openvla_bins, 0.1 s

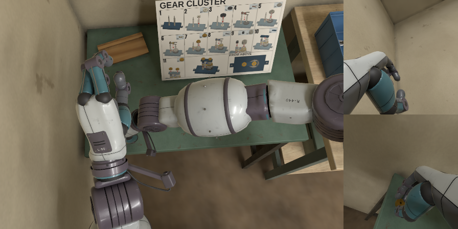R -166 89 979, 1 33 94, -100 -4 2, 18, tips 21 37 154, 33 74 155, 9 76 155. L -107 -90 521, 2 -89 46, 28 45 85, 14, tips 24 -34 133, 26 -83 135, 9 -54 93. Camera 1849, -1 -33 -95

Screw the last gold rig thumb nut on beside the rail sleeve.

134 122 119 128 129 131 6 128 128 128 128 128 128 128 128 128 128 128 128 128 128 128 30 128 128 128 128 128 128 128 128 128
